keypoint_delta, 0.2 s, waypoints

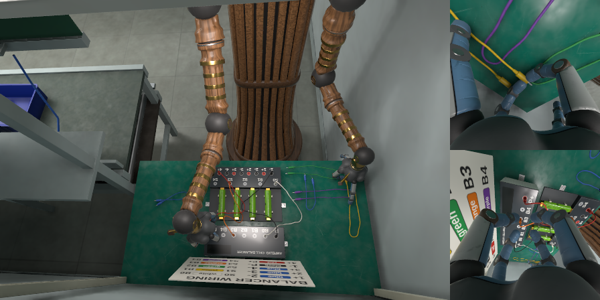R -198 1214 149, 12 99 2, 57 -8 82, 40, tips 0 -30 179, 30 0 179, 0 30 179, -30 0 179. L 491 1460 435, 0 100 -5, -100 0 2, 5, tips 0 16 161, 129 0 170, 0 -9 159, -128 0 170. Base. Camera 1466, -9 92 39, 99 10 0

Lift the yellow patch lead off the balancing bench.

R500500500502500504497501497t500501500i500500500m500500500r501500501 L499491500506501500495501500t500490493i491500505m500513490r507500504 B500500500
